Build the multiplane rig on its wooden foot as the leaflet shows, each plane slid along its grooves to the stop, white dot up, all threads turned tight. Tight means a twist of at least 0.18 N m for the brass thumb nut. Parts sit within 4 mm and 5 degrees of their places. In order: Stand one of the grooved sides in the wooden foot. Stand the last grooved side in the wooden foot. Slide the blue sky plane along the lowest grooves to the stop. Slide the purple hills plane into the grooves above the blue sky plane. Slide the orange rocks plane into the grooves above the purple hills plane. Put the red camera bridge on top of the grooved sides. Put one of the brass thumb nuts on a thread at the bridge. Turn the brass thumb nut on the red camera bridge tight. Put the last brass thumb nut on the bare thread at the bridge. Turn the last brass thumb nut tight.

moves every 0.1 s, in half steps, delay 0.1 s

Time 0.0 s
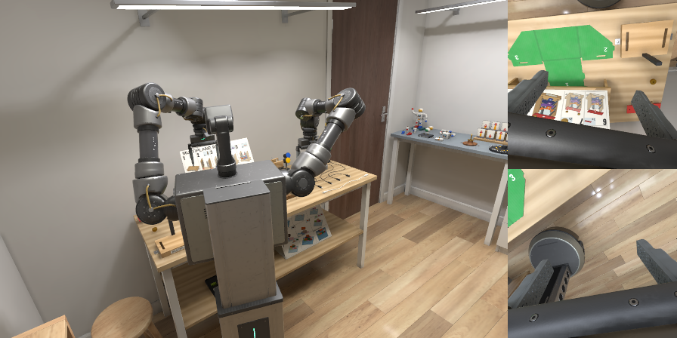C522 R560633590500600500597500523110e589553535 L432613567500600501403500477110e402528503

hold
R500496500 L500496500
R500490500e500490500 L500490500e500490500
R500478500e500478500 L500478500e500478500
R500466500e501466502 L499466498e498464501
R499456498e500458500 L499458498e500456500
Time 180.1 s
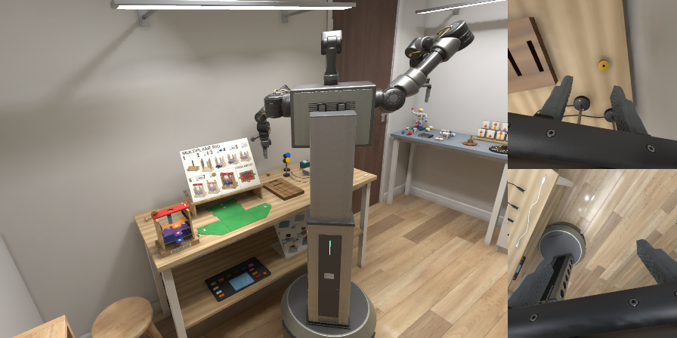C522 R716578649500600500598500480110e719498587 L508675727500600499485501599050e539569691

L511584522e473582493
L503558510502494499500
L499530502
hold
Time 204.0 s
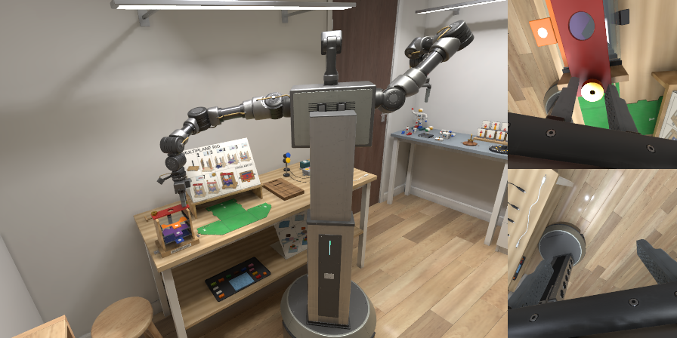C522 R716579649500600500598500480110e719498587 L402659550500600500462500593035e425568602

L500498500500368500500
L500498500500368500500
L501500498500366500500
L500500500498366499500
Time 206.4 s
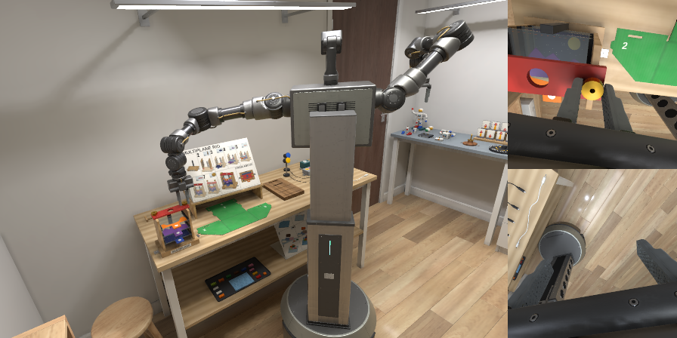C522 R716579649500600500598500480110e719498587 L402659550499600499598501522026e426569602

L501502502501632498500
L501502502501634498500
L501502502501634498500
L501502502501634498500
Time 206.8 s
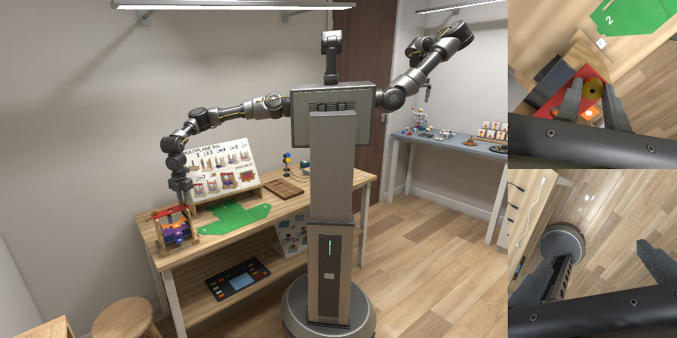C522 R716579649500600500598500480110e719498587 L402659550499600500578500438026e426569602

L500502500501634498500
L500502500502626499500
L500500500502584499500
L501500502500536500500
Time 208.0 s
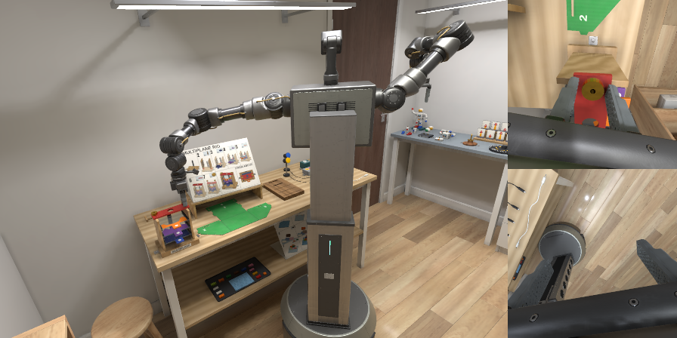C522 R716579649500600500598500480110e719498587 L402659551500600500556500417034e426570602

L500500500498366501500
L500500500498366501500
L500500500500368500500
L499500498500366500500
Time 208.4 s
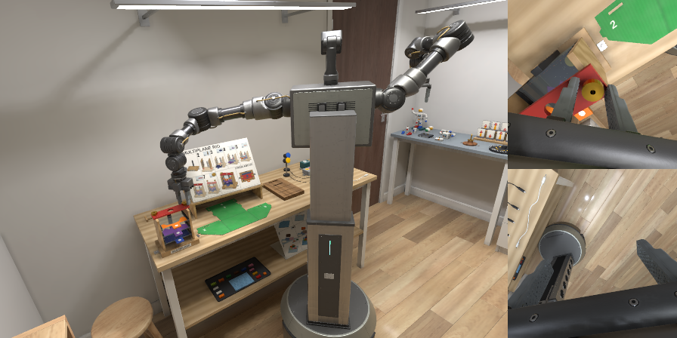C522 R716579649500600500598500480110e719498587 L402659551500600500600500492034e425569602

L499500498500366500500
L501500498498366501500
L500500500498368501500
L501500502498368501500
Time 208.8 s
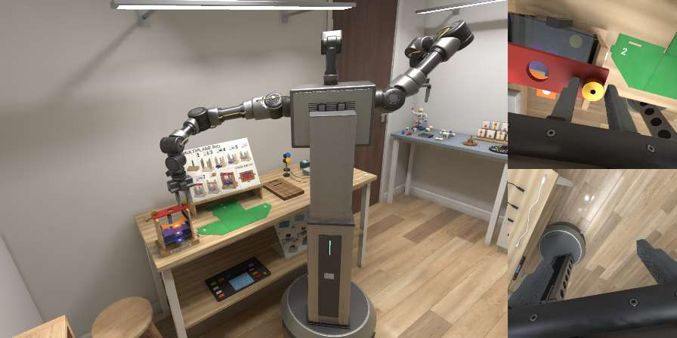C522 R716579649500600500598500480110e719498587 L402659550500600500568500574034e425568602

L500500500500366500500
L500498500500364500500
L499500498500366500500
L500500500498366501500e502504506
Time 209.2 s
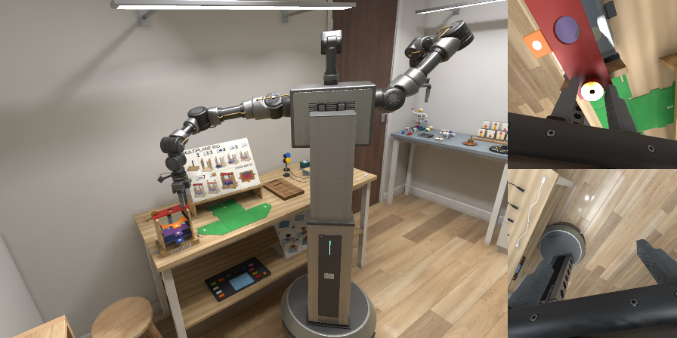C522 R716579649500600500598500480110e719498587 L402659551500600500484500599034e425568601

L500500500498368501500
L501500502500366500500
L500498500500368500500
L502500499500368500500
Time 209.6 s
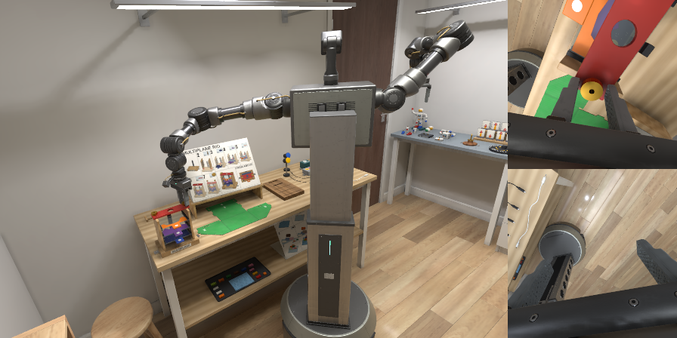C522 R716579649500600500598500480110e719498587 L402659551500600500413500549034e425569601

L500500500498368499500
L500500500498366499500
L500500500498382501487
L500500500500466500500
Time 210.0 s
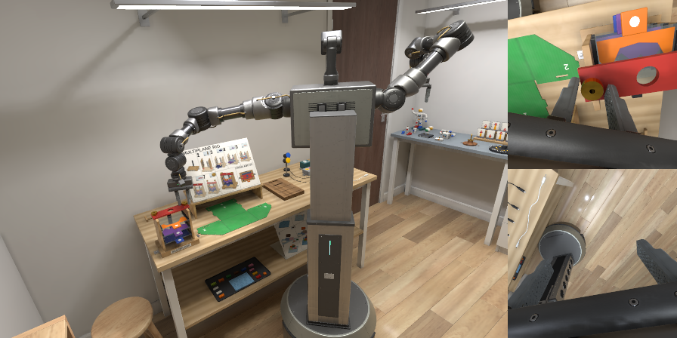C522 R716579649500600500598500480110e719498587 L402659551500600500403500474034e425568602

L499500498502560499500
L499500498502616499500
L502500499500630500500
L502500499500632500500
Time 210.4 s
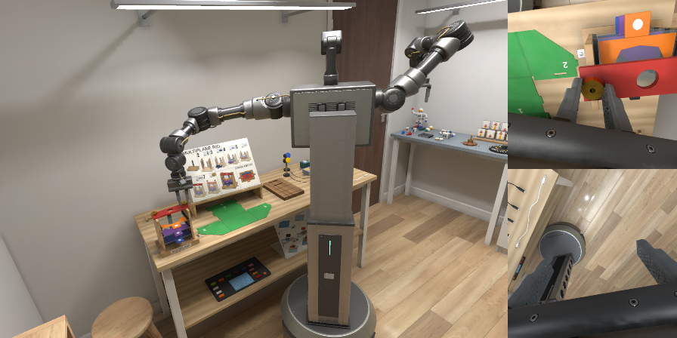C522 R716579649500600500598500480110e719498587 L402659551500600500400500500027e425568602

L500500500502634499493
L500500500502634499504
L500500500502634499500
L500500500502634499500
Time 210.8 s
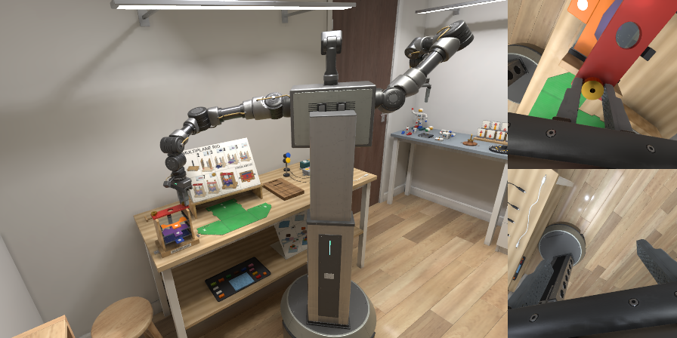C522 R716579649500600500598500480110e719498587 L402659551500600500437500578027e425568602

L500500500502634499500
L498500501502632501500
L498500501502634501500
L499500502502634499500
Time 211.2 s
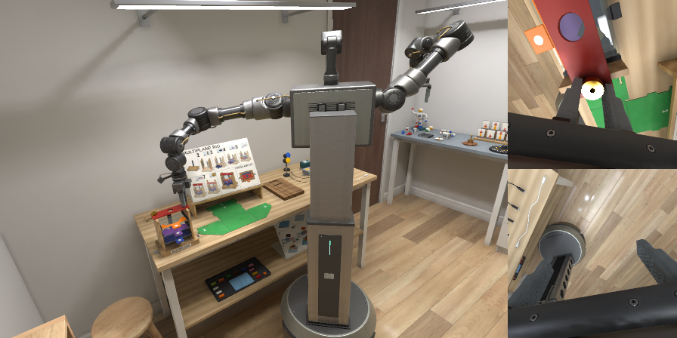C522 R716579649500600500598500480110e719498587 L402659550500600500522500598027e425569601

L501500502502634499500
L501500502502632499500
L501502502502634499500
L501502502502632499500
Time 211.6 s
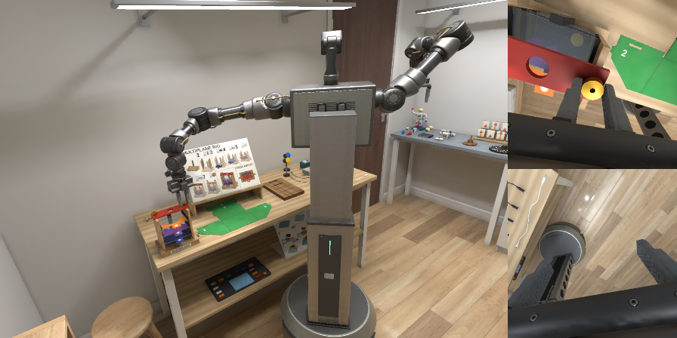C522 R716579649500600500598500480110e719498587 L402659550500600500590500543027e425569602

L501502502502634499500
L501502502502632499500
L501502502502632499500
L501502502502634499500
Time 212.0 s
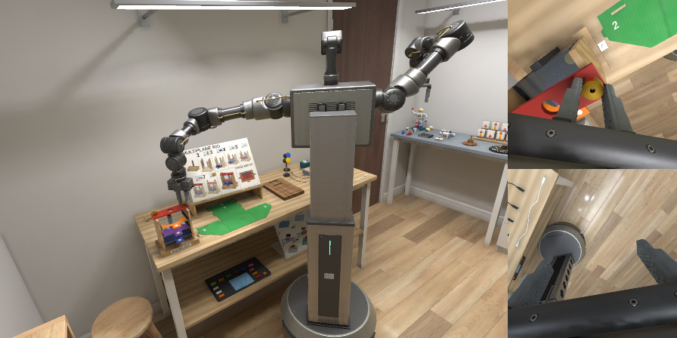C522 R716579649500600500598500480110e719498587 L402659550499600500590501457027e426569602

L500500500502634499500e501510498
L500500500500634500500
L500500500500624500500
L500500500500584500500
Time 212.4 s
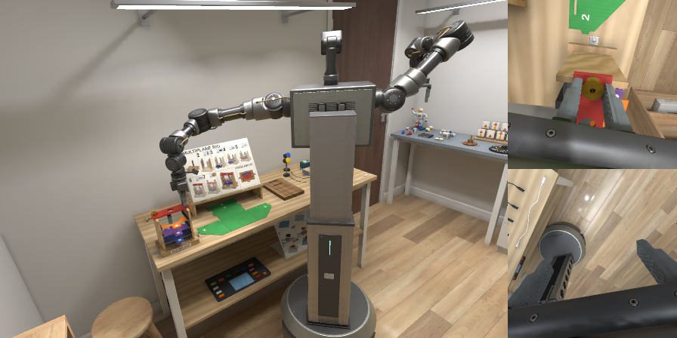C522 R716579649500600500598500480110e719498587 L402659551500600500522500403027e426570602

hold
hold
hold
L500500500500456500510
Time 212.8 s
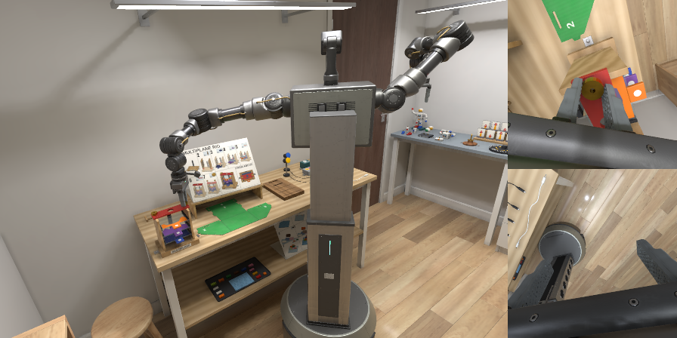C522 R716579649500600500598500480110e719498587 L402659551500600500496500400027e426570602

L500500500500412500508
L500500500500386500500
L500500500500382500500
L500500500500382500500
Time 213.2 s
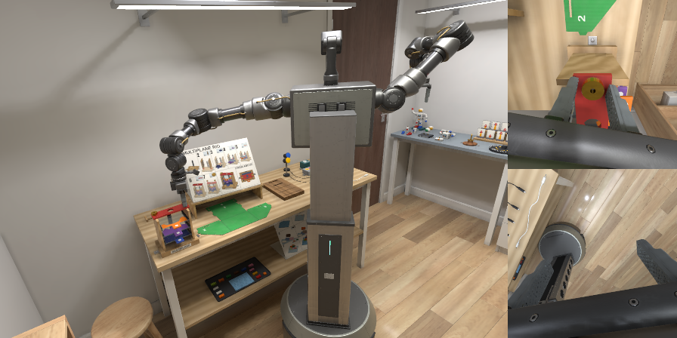C522 R716579649500600500598500480110e719498587 L402659551500600500550500413035e426570602

L500500500500380500500
L500500500498380501500
L500500500498382501500
L500500500500382500500
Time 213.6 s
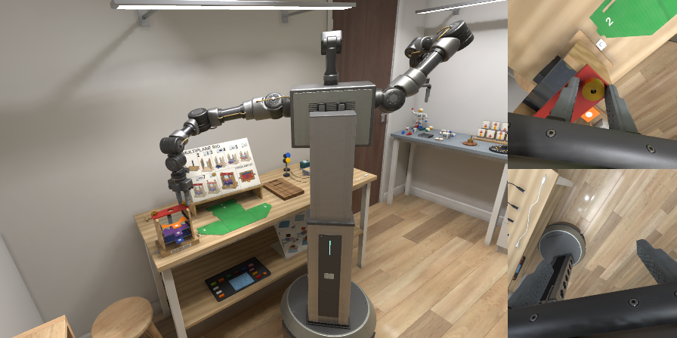C522 R716579649500600500598500480110e719498587 L402659551500600500597500476035e426569602

L502500499500382500500
L501500498500382500500
L500500500498382501500
L500500500498382501500
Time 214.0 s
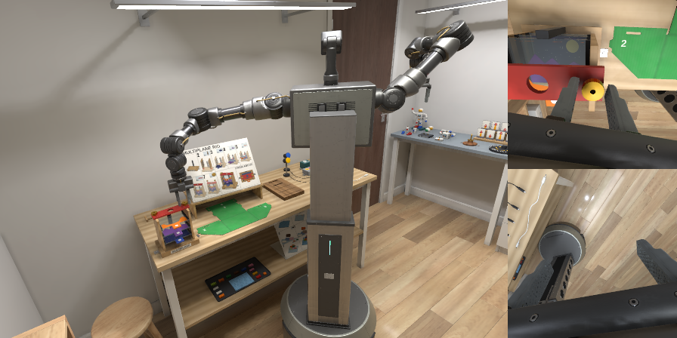C522 R716579649500600500598500480110e719498587 L402659550500600500585500553035e425569602

L500498500500396500487
L500500500500470500500
L500500500500554500500
L500500500500606500500
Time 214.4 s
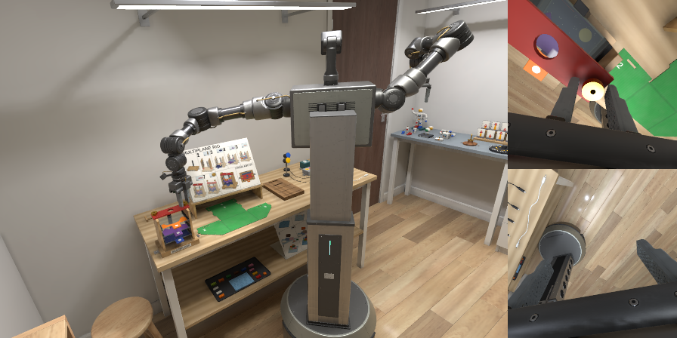C522 R716579649500600500598500480110e719498587 L402659551500600500555500584027e425568602

L500500500502616499500
L500500500502618499500
L500500500502618499493
L500500500500618500504
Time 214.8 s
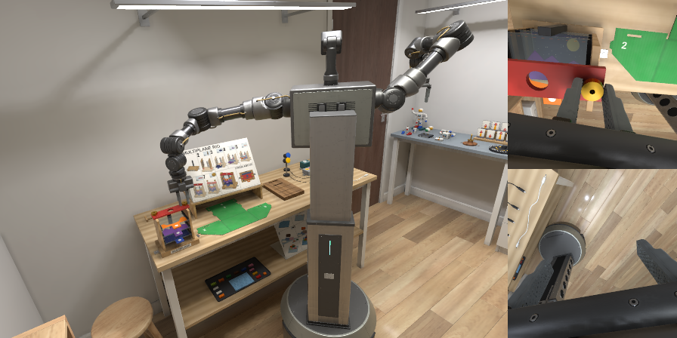C522 R716579649500600500598500480110e719498587 L402659551500600500595500531027e425569601

L500500500500618500500
L500500500500486500500
hold
hold
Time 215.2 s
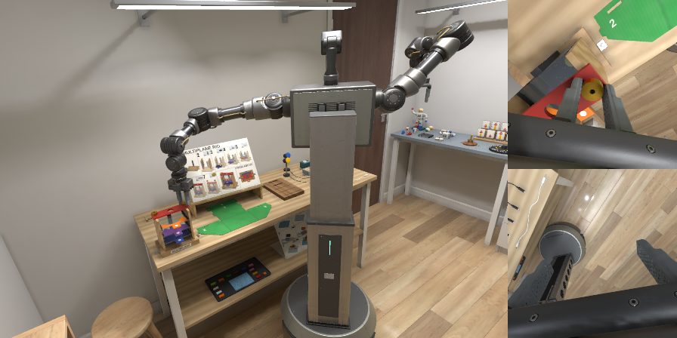C522 R716579649500600500598500480110e719498587 L402659551499600500599501489027e425569601

hold
hold
L500500500500500500490
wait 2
L500500500500512500500
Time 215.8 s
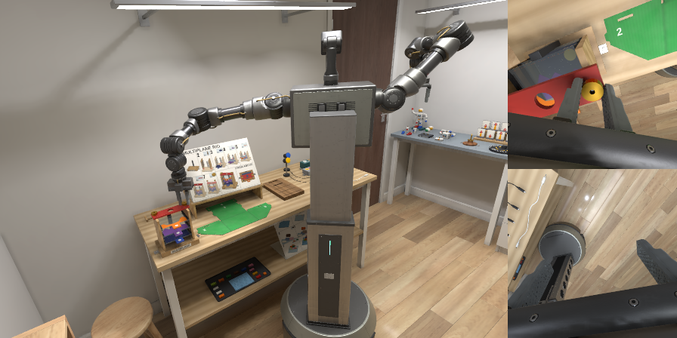C522 R716579649500600500598500480110e719498587 L402659551500600500600500498026e425569601

L500500500500524500500
L500500500500532500500
L500500500500494500500
hold
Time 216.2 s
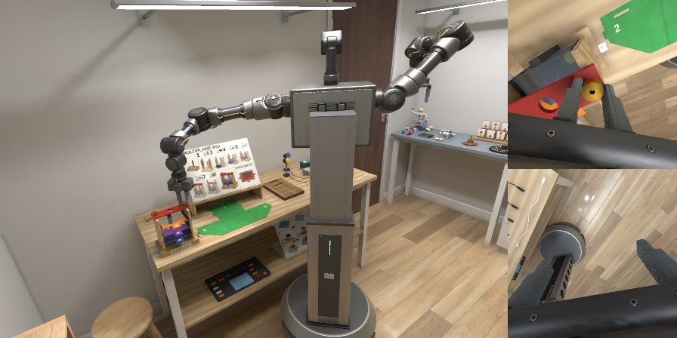C522 R716579649500600500598500480110e719498587 L402659551500600500599500487027e425569602

hold
hold
hold
L500500500500510500500
L500500500500522500500
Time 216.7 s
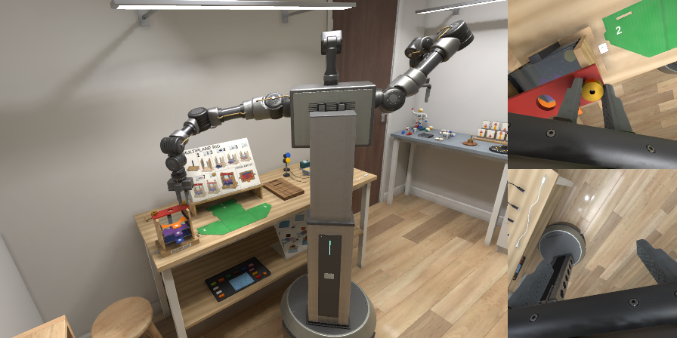C522 R716579649500600500598500480110e719498587 L402659551500600500600500493026e425569602

L500500500500530500500
L500500500500530500500
L500500500500520500500
hold
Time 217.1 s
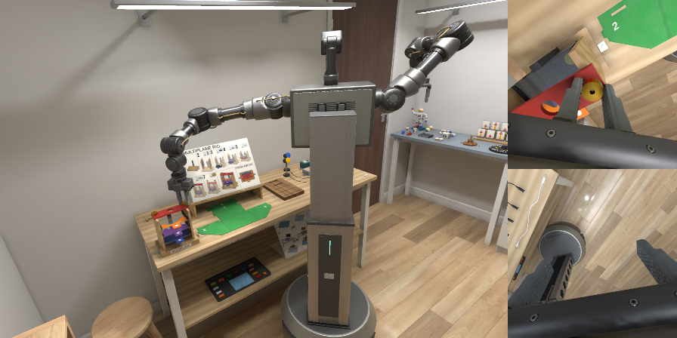C522 R716579649500600500598500480110e719498587 L402659551499600500597501475027e425569602

hold
L500500500500502500523
hold
hold
hold
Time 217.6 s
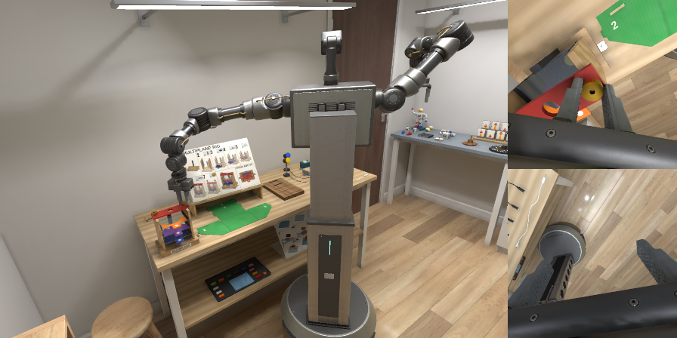C522 R716579649500600500598500480110e719498587 L402659551499600500597501475035e425569602

hold
hold
L500496500
L500482500
L500466500
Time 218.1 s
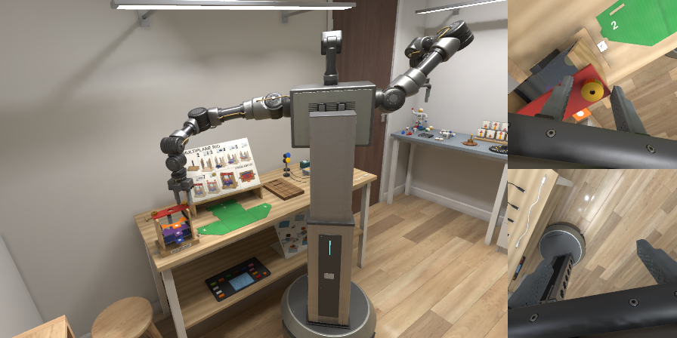C522 R716579649500600500598500480110e719498587 L402659551499600500597501474050e425568602

L502446501
L509432508
L520422525
L533422542
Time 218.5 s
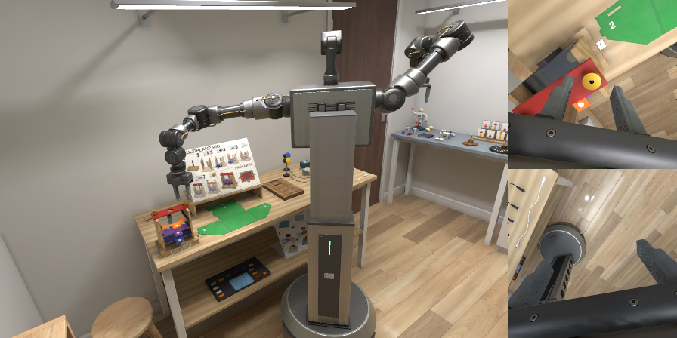C522 R716579649500600500598500480110e719498587 L403648552499600500597501474050e425563606

L544438558
L550462565
L546482557e514448556
L535494540e512452534
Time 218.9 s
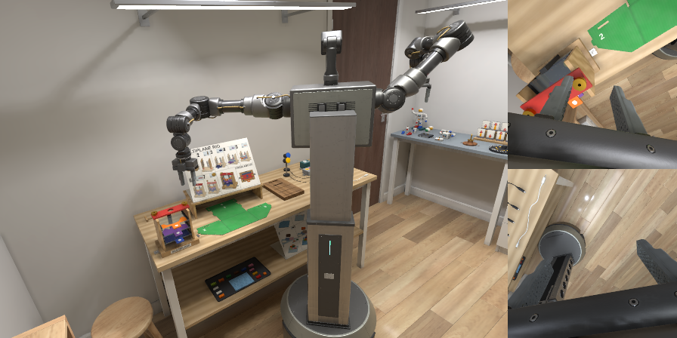C522 R716579649500600500598500480110e719498587 L411637562499600500597501474050e427552619

L518498520
hold
L500500500
hold
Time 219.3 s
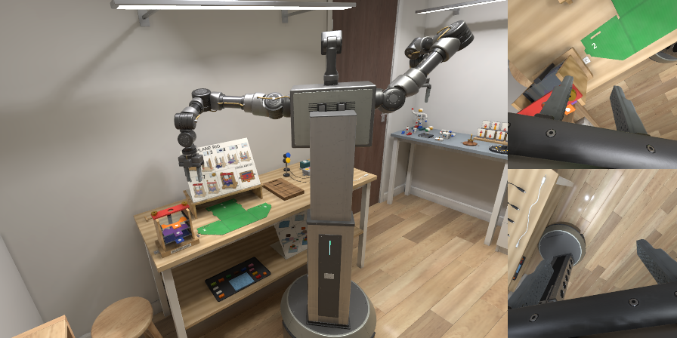C522 R716579649500600500598500480110e719498587 L415637566499600500597501474050e428548621

hold
hold
hold
hold
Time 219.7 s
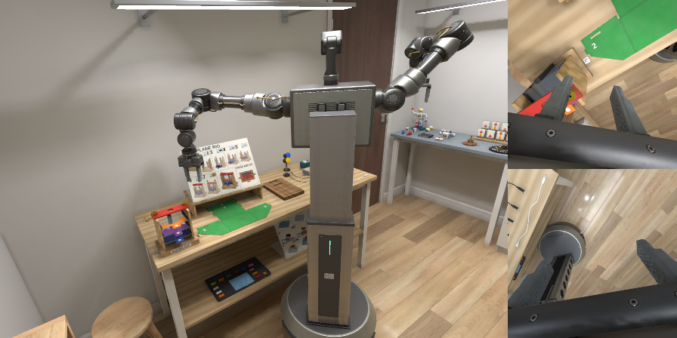C522 R716579649500600500598500480110e719498587 L415637566500600500597500474050e428548621

hold
hold
hold
hold
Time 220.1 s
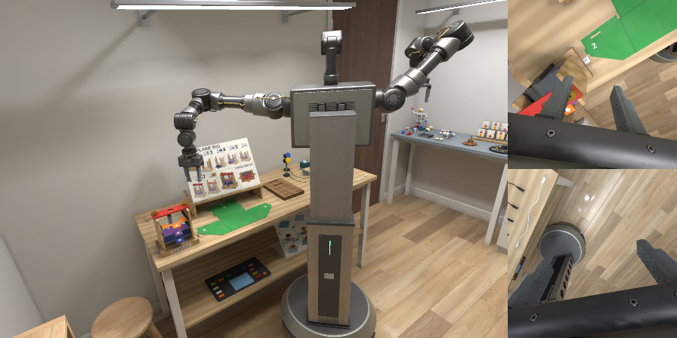C522 R716579649500600500598500480110e719498587 L415637566500600500597500474050e428548621

hold
hold
hold
hold
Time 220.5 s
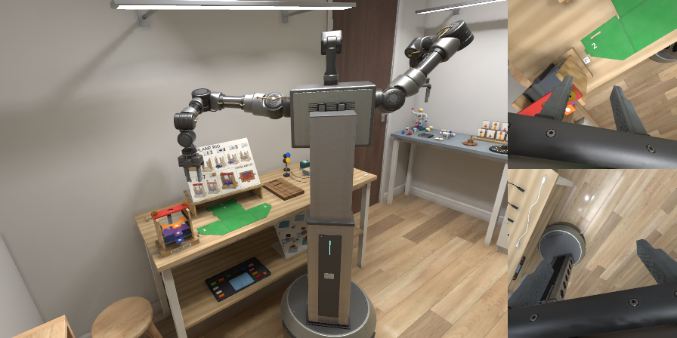C522 R716579649500600500598500480110e719498587 L415637566500600500597500474050e428548621

done
